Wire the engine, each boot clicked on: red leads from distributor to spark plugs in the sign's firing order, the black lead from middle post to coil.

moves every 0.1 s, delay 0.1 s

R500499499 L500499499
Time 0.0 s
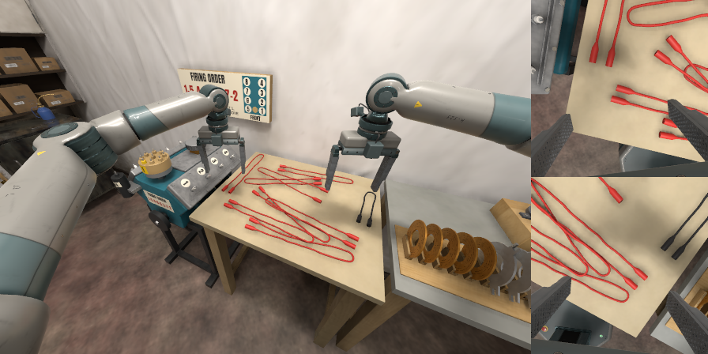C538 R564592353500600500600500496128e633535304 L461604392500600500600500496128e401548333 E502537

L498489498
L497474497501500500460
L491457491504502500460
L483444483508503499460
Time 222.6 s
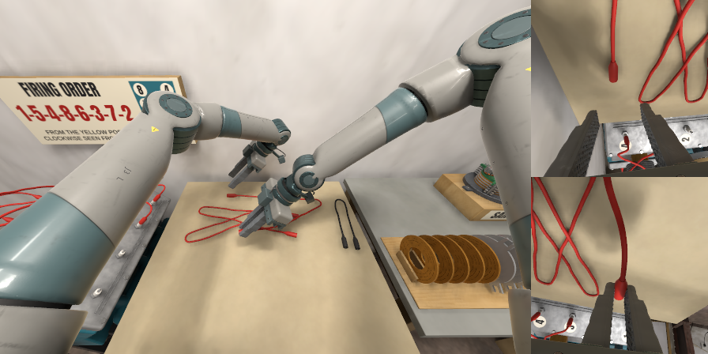C541 R482620325438578492513500401014e587511324 L465624383431572491513500401056e452543337 E500540

hold
hold
hold
hold
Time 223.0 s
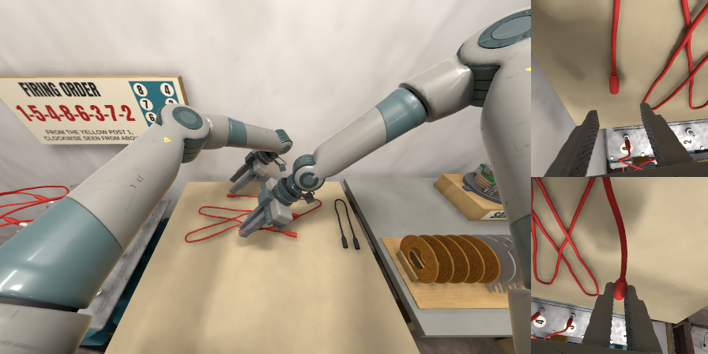C541 R482620325438578492513500401014e587511324 L465628383430571491512500401056e454546337 E500540

hold
hold
L499499499
R498500498 L498499499
R497500498 L497499499
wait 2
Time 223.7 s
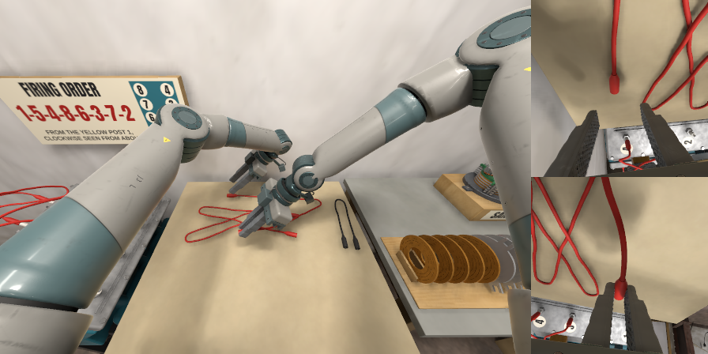C541 R482620325438578492513500401014e587511325 L464628383430571491512500401056e453546337 E500540

hold
hold
L497510499501507499469
L494521499501512497500e487499501
L492529499500512497500
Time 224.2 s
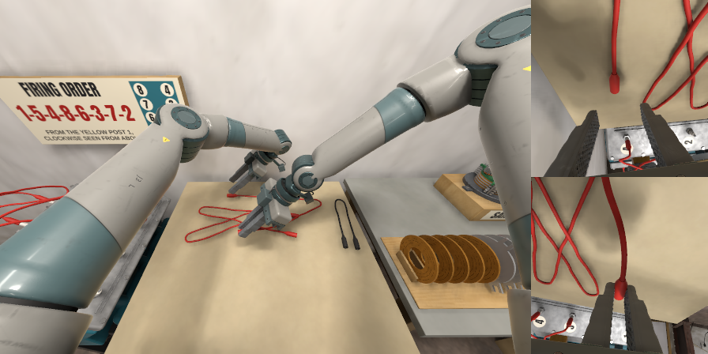C541 R482620325438578492513500401014e586511325 L464630383430571494510500400035e451546337 E500540

L493530499
L495527499
L497522499
L499515499
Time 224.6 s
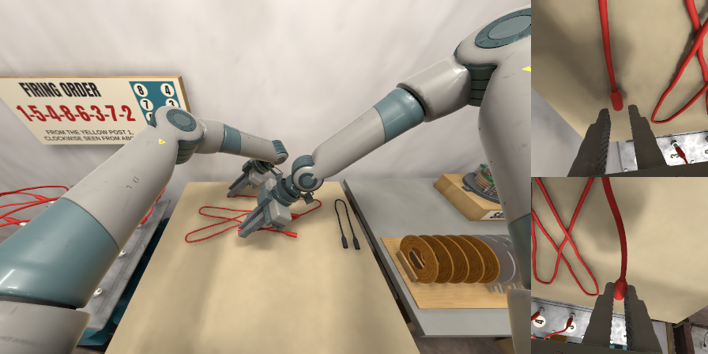C541 R482620325438578492513500401014e586511325 L462639384431572499501500400025e450550338 E500540

L500509499
L500504498
L499501499501500500475
hold
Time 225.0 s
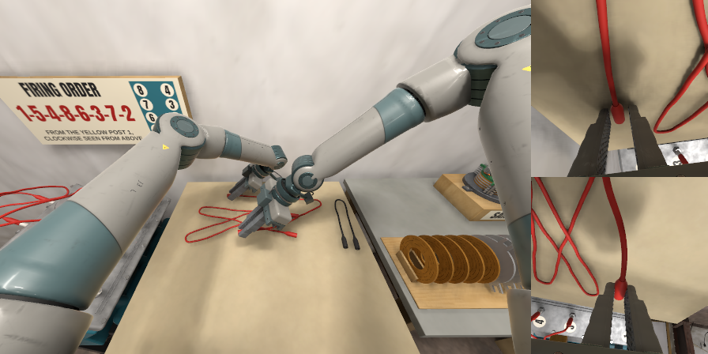C541 R482620325438578492513500401014e586511325 L462642384431572499501500400025e450551338 E500540

L499500499
hold
R500497499500499499500 L499497499500500499500
R506486500501494494500e518509499 L499484498500499497500
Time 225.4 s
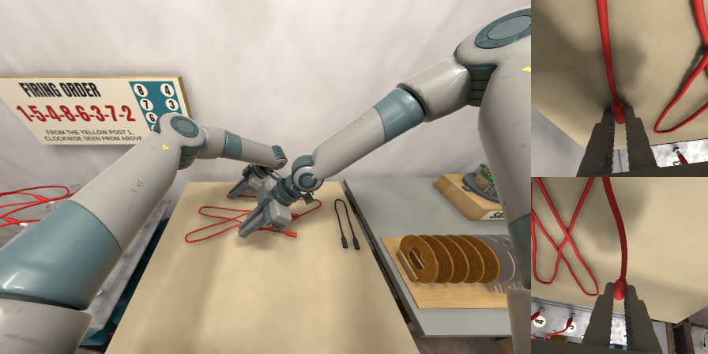C541 R482620325438578492513500401014e587511325 L462642384431572500501500400014e450551338 E500540

R515470501503486488500e525509496 L500468497500498492500
R525452501505478482500e523497491 L501449494501494483500
R533437502507471477500e512482487 L503437491502489473500
R537427503510466475500e498467483 L503432488503486465500
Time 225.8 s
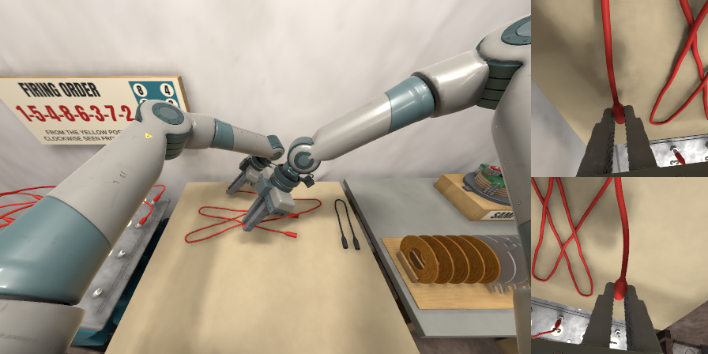C541 R488609326453587486531501405014e593510322 L462630382442581498505501400014e439540337 E500540

R539423505512464473500e487457479 L504431487505484460500
R541422507515463474500e483452475 L504430486507482458500e404461472
R543424510518463475500e484451472 L504429485509480458500e402469465
R545428513521463477500e491453468 L502426482511478459500e402475458
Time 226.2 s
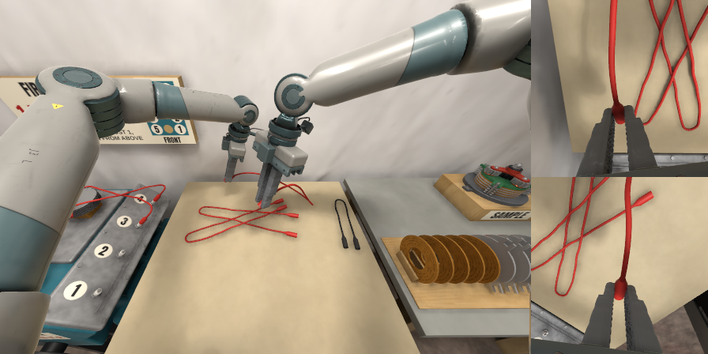C541 R501586329483598487565501424014e591496314 L464610379481598497524502403014e410526330 E500540

R548432516523464479500e499458465 L499423477513476461500e404481450
R550437518525464481500e512464463 L494421473514473465500e409483443
R552441520527464484500e525472461 L490420469515471468500e416485438
R554447522529464487500e540481460 L487421466516470472500e426484435
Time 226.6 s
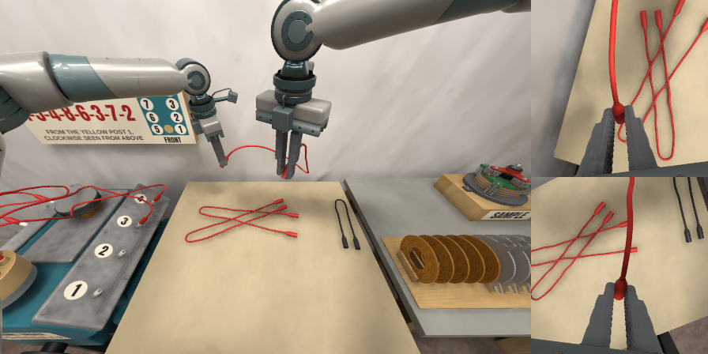C541 R516566334504599511590501456014e594484303 L463586372518597513550502414014e382519313 E500540

R555451523530464489500 L484422464516469476500
R556455523530464493500 L482423462517469480500
R556457523530464495500 L480424462517469483500
R554460522530465499500 L479428463518470485500e465483441
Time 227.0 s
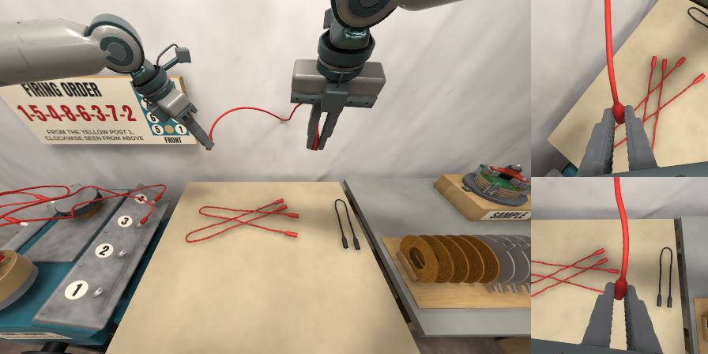C541 R532552342501590543600501494014e613484290 L457562361532586539576501435014e363514293 E500540

R551463520528467501500 L479432465517471487500e474482447
R544467516525471503500 L481441469516475490500
R535473513520477503500 L484451474513479493500
R523482508514485503500 L488467483509486496500
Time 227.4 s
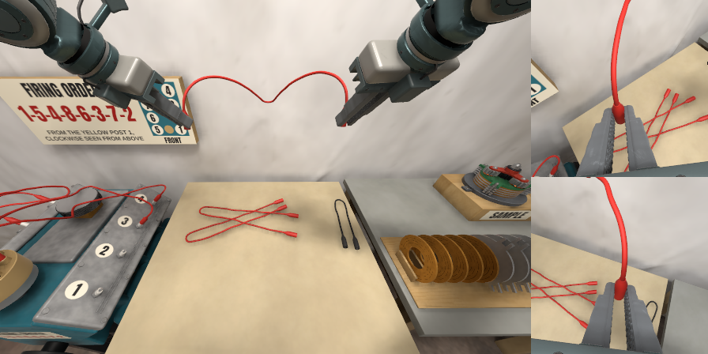C541 R546541348482575563596500527014e638499278 L450543352527574562591501460014e355509278 E500540

hold
hold
hold
hold
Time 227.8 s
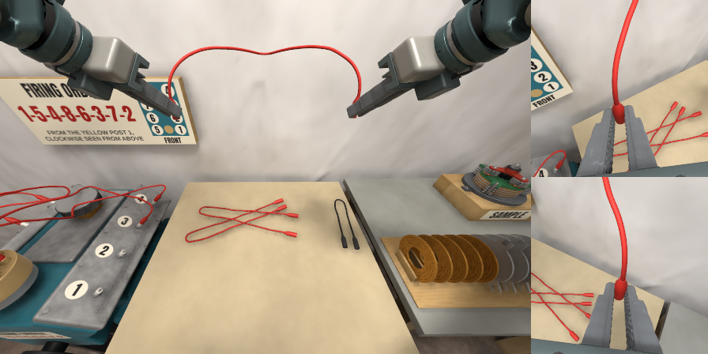C541 R549539350476571567594500534014e644504274 L449539350524571567594500466014e355507275 E500540

hold
R500498498500500500500
hold
R500499499 L501499499
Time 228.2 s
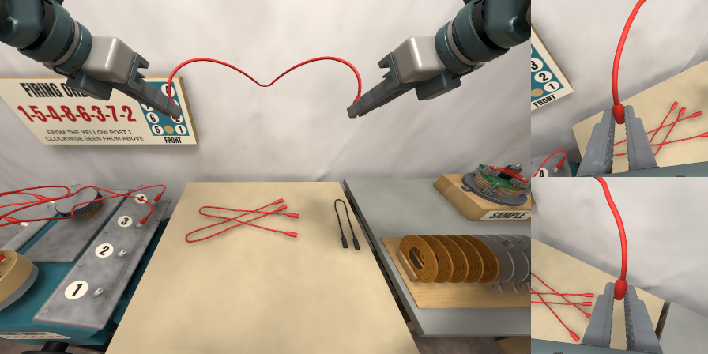C541 R549539349476571567594500534014e644504274 L449539350524571567594501466014e355507275 E500540

L501499499
hold
L501499498
hold
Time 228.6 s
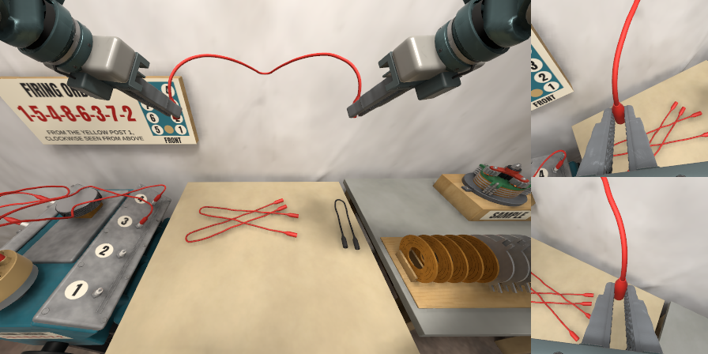C541 R549539349476571567594500534014e644504274 L449539350524571567594501466014e355507275 E500540

hold
hold
hold
hold
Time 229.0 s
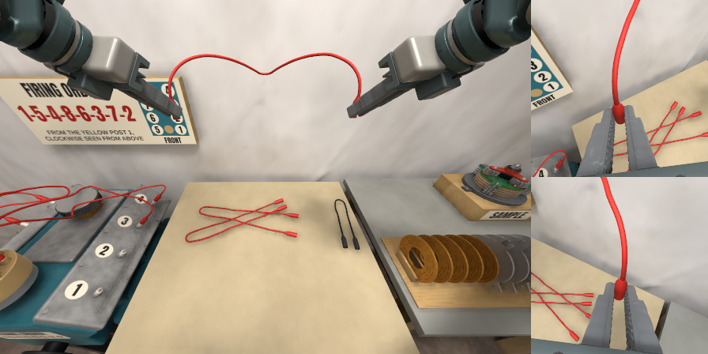C541 R549539349476571567594500534014e644504274 L449539349524571567594501466014e355507275 E500540

hold
hold
hold
hold
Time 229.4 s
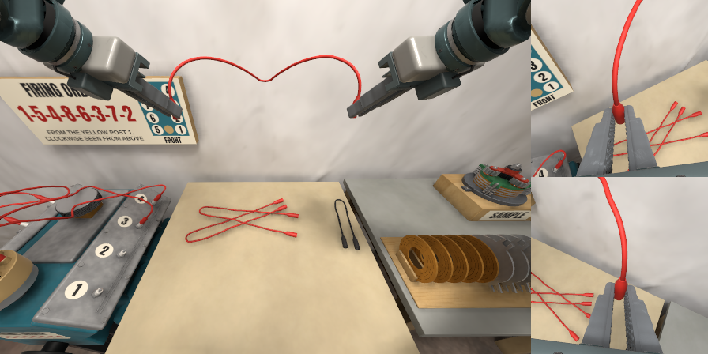C541 R549539349476571567594500534014e644504274 L449539349524571567594501466014e355507275 E500540

hold
hold
hold
B499501500
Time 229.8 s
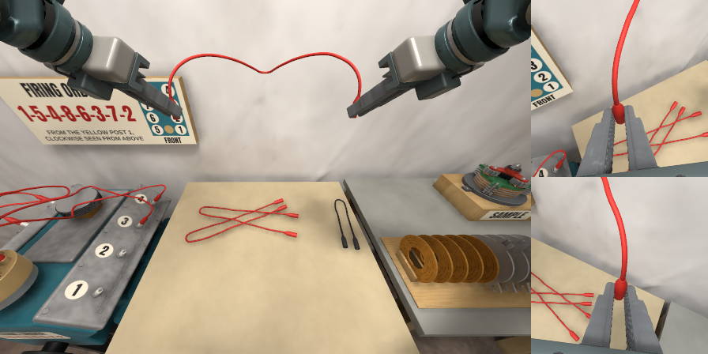C541 R549539349476571567594500534014e644504274 L449539349524571567594501466014e355507275 E500540

B493508500
B483520500
B472532500
B465539499
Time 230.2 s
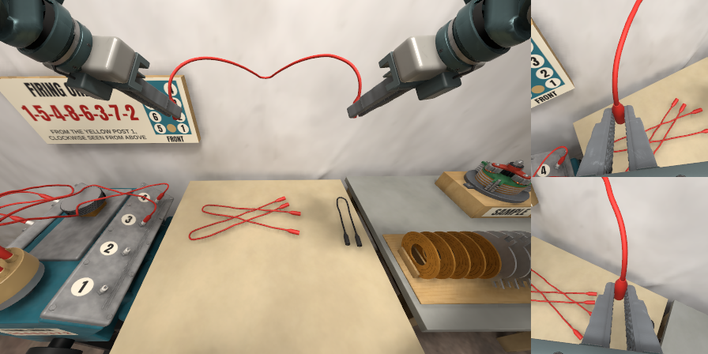C541 R549539349476571566594501534014e642504272 L448539349523571566594501466014e353507273 E500540

B462543500
B463542500
B468537500
B477527499
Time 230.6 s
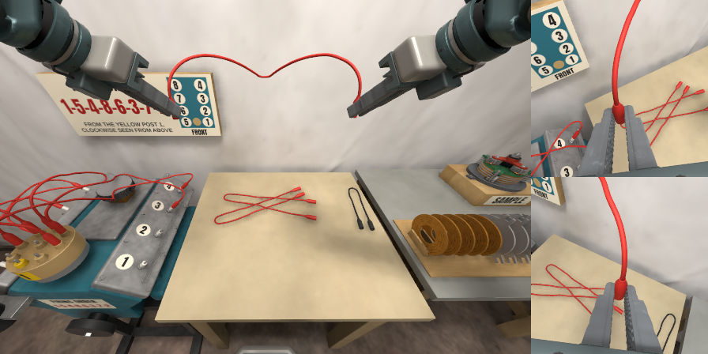C540 R550538349477571567594499534014e647504277 L449539350524570567594500466014e358507278 E500540

B488515500
B496506500
B497505500
B494512500
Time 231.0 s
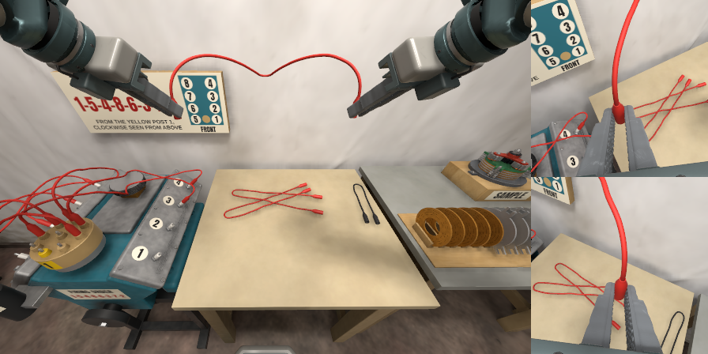C541 R550539350476571566594500534014e643505274 L449539350524571567594501466014e355507276 E500540

B489521500
B485529500
B481536500
B478541500
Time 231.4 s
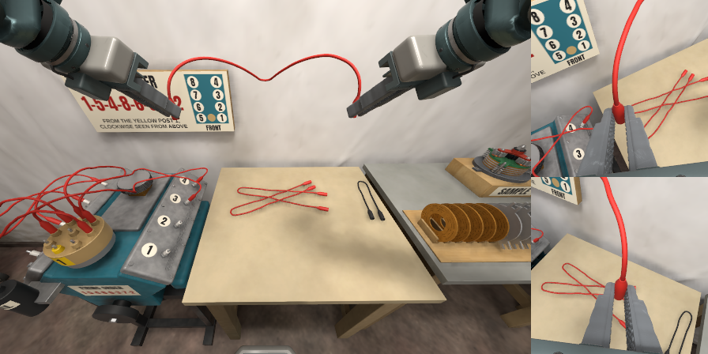C541 R549539349476571567594500534014e643504274 L448539349524571567594501466014e354507275 E500540

L501500501500500499500 B475546499
B473551499
L500499498 B471556500
B470559500
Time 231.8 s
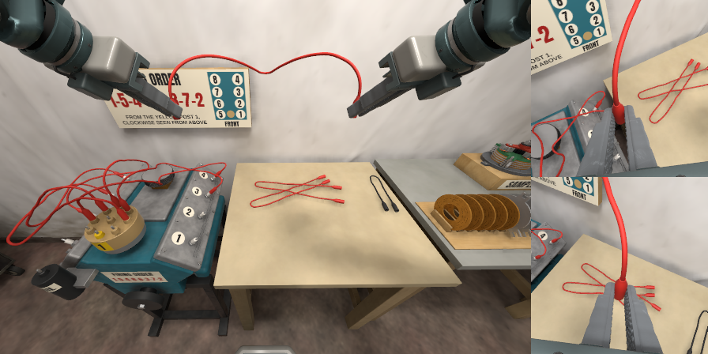C541 R549539349476571566594500534014e643504274 L449539349524571567594500466014e354507275 E500540

B468562500
B466564500
B465565500
B466566500
